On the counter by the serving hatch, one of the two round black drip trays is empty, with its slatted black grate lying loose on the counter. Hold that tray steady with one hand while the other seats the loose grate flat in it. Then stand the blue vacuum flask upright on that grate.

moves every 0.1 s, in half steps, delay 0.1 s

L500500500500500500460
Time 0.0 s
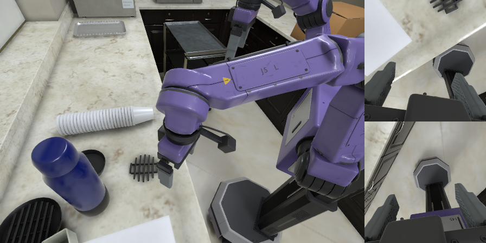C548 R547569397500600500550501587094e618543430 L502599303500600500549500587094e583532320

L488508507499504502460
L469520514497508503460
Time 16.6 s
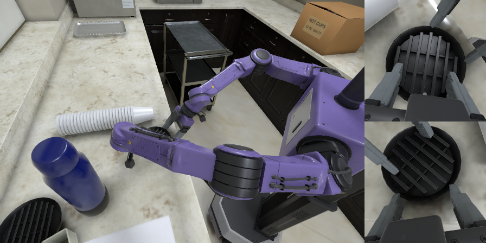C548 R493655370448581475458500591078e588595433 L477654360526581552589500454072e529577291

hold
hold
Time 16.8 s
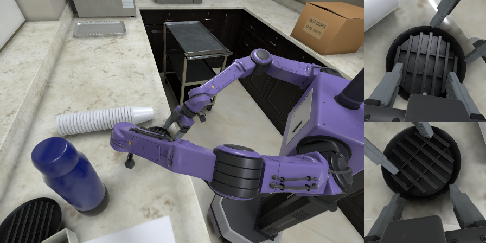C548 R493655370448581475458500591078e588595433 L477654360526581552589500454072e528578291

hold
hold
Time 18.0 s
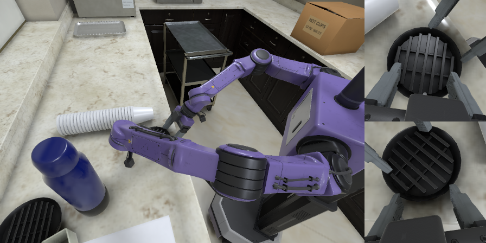C548 R493655370447581475458500591077e588595433 L477650358526582552589500455077e529576290

L568488471497468497500
L574496475497464495500
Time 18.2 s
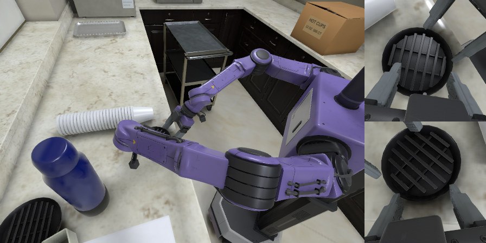C548 R493655370447581476458500591077e588595433 L481648356522582553592499462077e532572285

L554500484497474497500e538488430
L529502492499486498500e516524442
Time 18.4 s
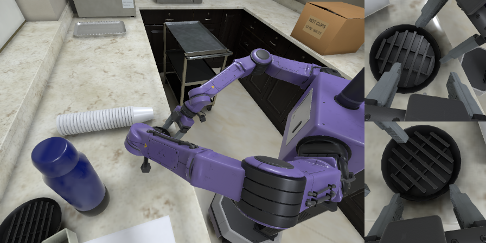C548 R493655370447581476458500591077e588595433 L487647354517582554596499472077e537568279

Le500552450
Le495558457
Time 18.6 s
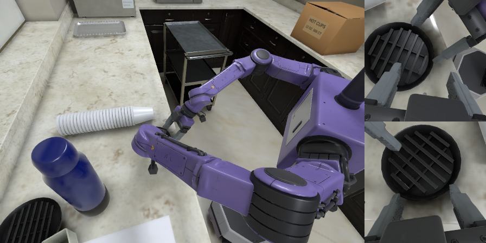C548 R493655370447581476458500591077e588595433 L490647353516582554597498475077e539569273

Le494562463
Le495562465
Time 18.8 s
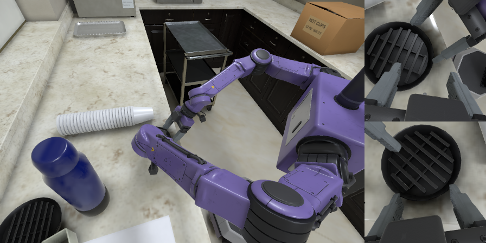C548 R493655370447582476458500591077e588595433 L490647353516582554597498475077e539573270

Le495560472
R503500503 L500500500501492498500e499550475
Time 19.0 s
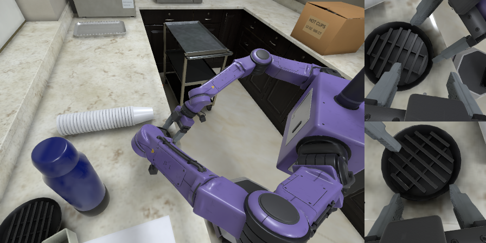C548 R493655370447582476458500591077e588595433 L490647353516582554597498475077e538578267

R514482508 L507500504499478498500e510530472
R530468519 L512500508499464498500
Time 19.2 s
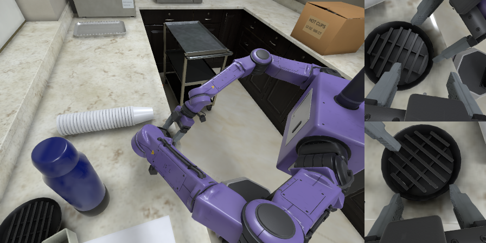C548 R493655370448582476458500591077e588595433 L490647353515582555597497477077e538583265

R548458534 L517500513497454497500
R568462552 L518498516497452497500
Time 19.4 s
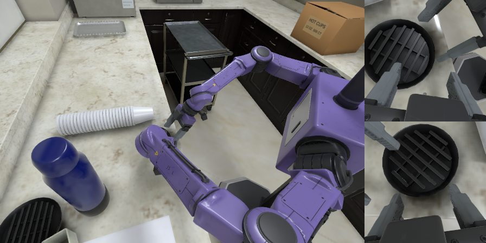C548 R495652372448582476458500591077e589593435 L490648354510583555599496488077e539585262

R586470572 L517498515497450497500
R598478586 L513500514497450497500
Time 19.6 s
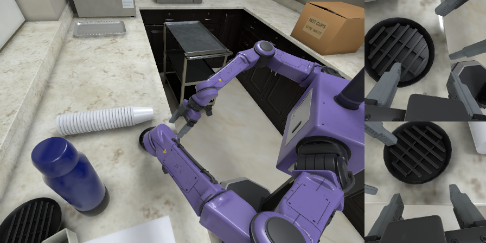C548 R501649376447582476458499591077e591590441 L492647355503583555600495502077e541584260

R605480592 L513502514497450497500
R609478593 L513502514497452495500
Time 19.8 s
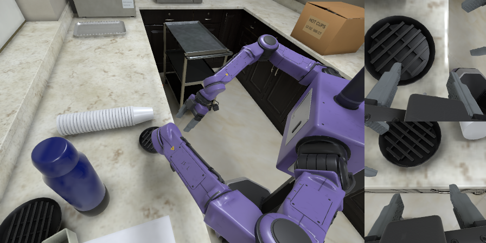C548 R509647383447582476458499591077e597586450 L493648356495584554598495517077e542583259

R611478593 L513500514497452495500e506466510
R609478593 L511500513497450495500e506456516
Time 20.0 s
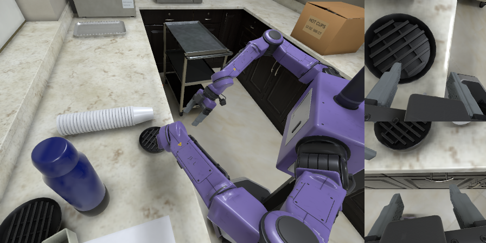C548 R518645391447581476458499591077e604584458 L494648357489584553595494530077e543580259

R606480590 L511500513497450497500e505446528
R596482579 L509502513497450497500e505436541
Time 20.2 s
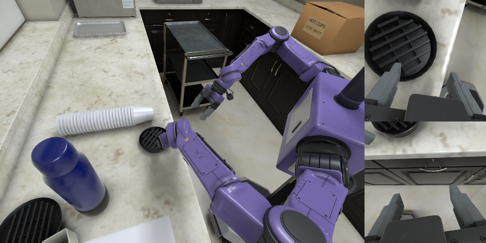C548 R527644399447581476458499591077e613582466 L495648358483585550590493543077e543577260

R580486564 L508502515497450497500e504428551
R556492545 L506502514497450497500
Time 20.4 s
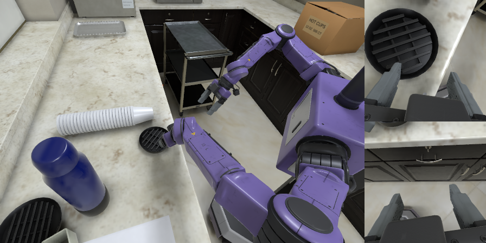C548 R535642405447581476458499591077e623581472 L496648359477586546583493556077e544572263

R530496525 L504500516497450497500
L502502515495450495500
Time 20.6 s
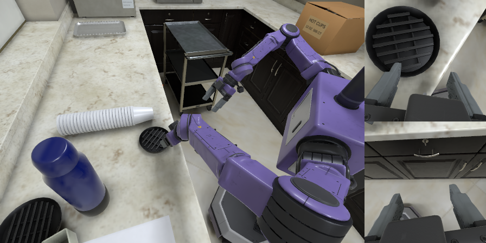C548 R539641409447582476458500591077e630581476 L496648361471586541574493567077e544566268

L500502516495450495500
L500502516497452495500e511444586
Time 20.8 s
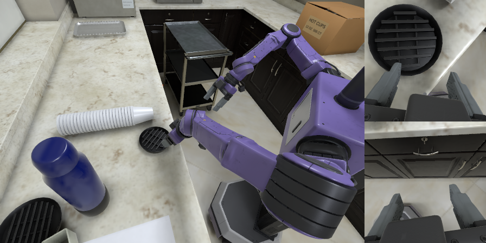C548 R540641409448582476458499591077e631581476 L496648362467587536563493577077e545559275

L501500517497452497500e512452584
L501500517497450497500e514460585
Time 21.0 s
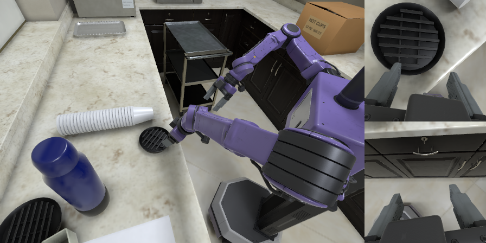C548 R540641409448582476458500591077e631581476 L496648363463588530552493585077e546554282

L501500517497450497500
L501502517497450497500
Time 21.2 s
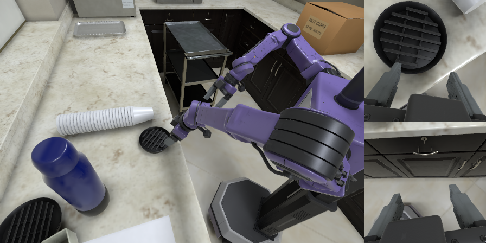C548 R540641409448582476458500591077e631581476 L496648365460589523539494592077e547550289

L501502519497452497500
L501502517497452497500
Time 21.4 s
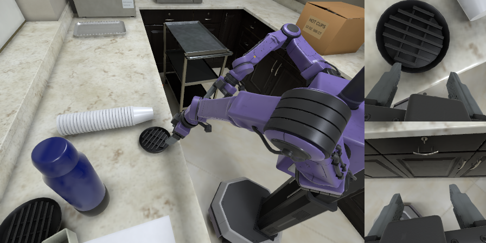C548 R540641409448582476458500591077e631581476 L496648366458589517526494596077e548548296

L501500517497450495500
L503500518497450495500e511494572
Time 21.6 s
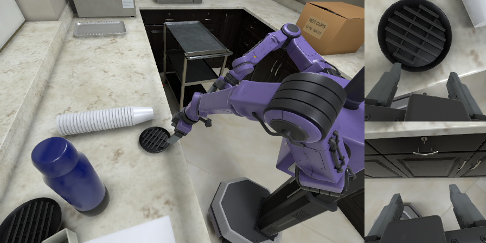C548 R540641409448582476458500591077e631581476 L496649368457590510512495599077e550546303

L503500518497450495500e508500567
L503502518495452496500e508504567
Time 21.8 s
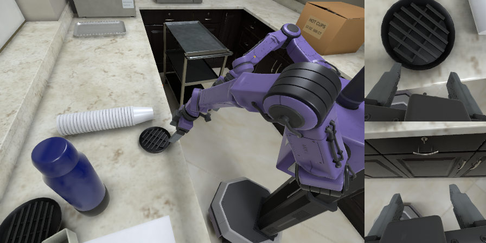C548 R540641409448582476458500591077e631581476 L497649369457590503497496600077e551545309

L503500518495452496500e515504571
L504504516495452496500
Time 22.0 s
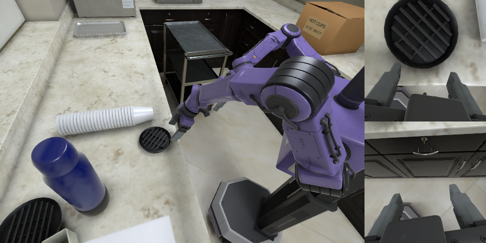C548 R540641409448582476458500591077e631581476 L497649370458591496483497599077e551545315

L504510516497452497500
L501522513497460497500
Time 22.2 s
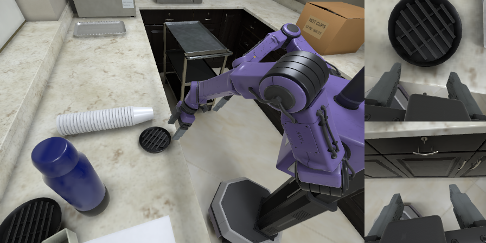C548 R540641409448582476458500591077e631581476 L497649372460591489470499595077e553546321

L498538508499472498500
L495542503
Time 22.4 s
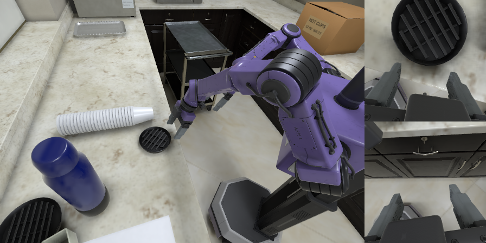C548 R540641410448582476458500591077e631581476 L497651373463591483459500591077e553547326

L498532499
hold
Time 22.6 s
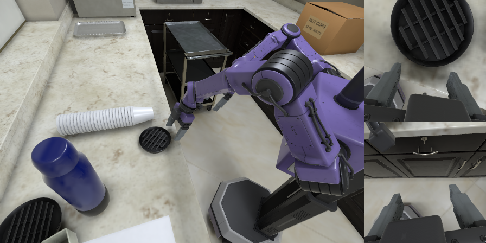C548 R540641410448582476458500591077e631581476 L497655373464592482455500589077e552549329

hold
hold
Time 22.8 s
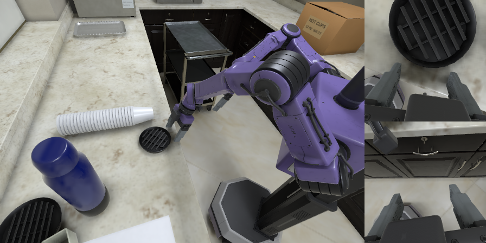C548 R540641409448582476458500591077e631581476 L497656373464592482455500589077e552550330

hold
hold
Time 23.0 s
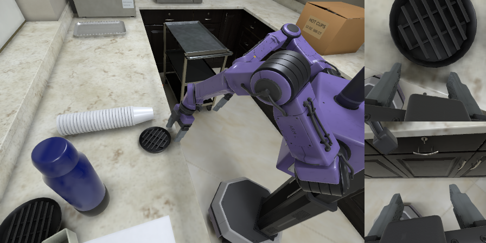C548 R540641409448582476458500591077e631581476 L497656373464591482455500589077e552550330

hold
L500498500
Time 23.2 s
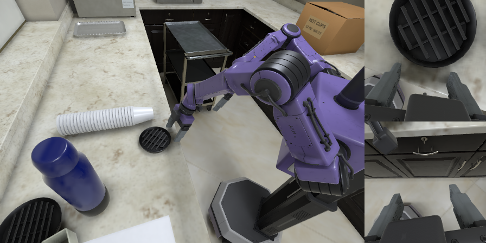C548 R540641409448582476458500591077e631581476 L497656373464591482455500589077e552550330

L502496501
hold
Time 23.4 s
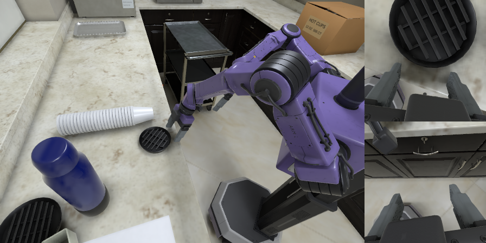C548 R540641409448582476458500591077e631581476 L497656373464591482455500589077e552550330

hold
hold
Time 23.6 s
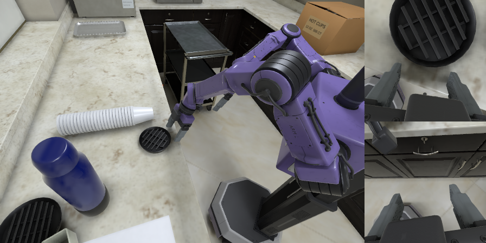C548 R540641409448582476458500591077e631581476 L497655373464592482455500589077e552550330

L487504494500498500500
L475506487
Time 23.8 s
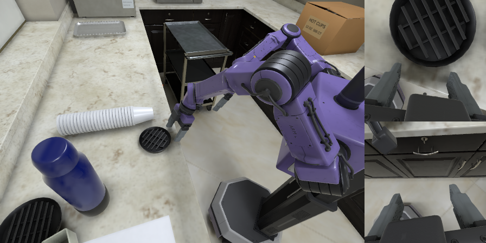C548 R540641409448582476458500591077e631581476 L497655373464592482455500589077e552550330

L464508481
L460506478e477512485
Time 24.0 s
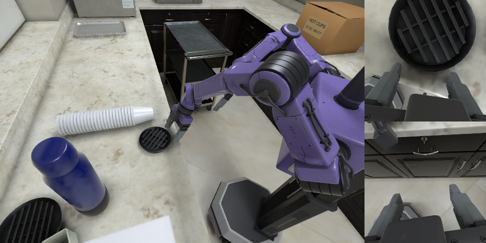C548 R540641410448582476458500591077e631581476 L495656372464591482454500589077e552550330

L449502473499500502500e472514480
L435500465
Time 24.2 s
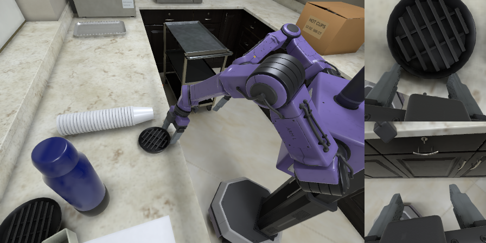C548 R540641409448582476458500591077e631581476 L491656370464592482454500589077e550551329

L423500457
L413500455
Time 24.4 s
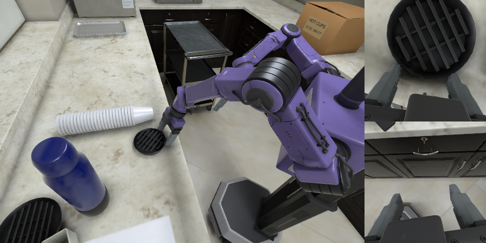C548 R540641410448582476458500591077e631581476 L486656367464591481454500589077e547553327

L409500454
L410500452e460536466
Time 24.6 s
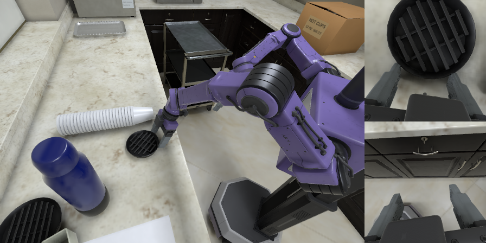C548 R540641409448582476458500591077e631581476 L479656364464591481454500589077e544555325

L412500452
L412500452
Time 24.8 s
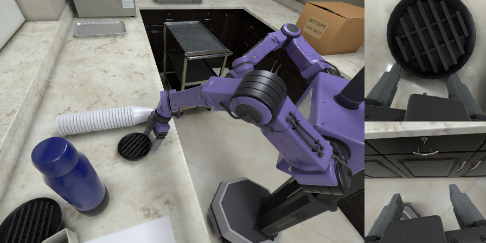C548 R540641409448582476458500591077e631581476 L471656360464591481454500589077e541557322

L410500452
L410500452
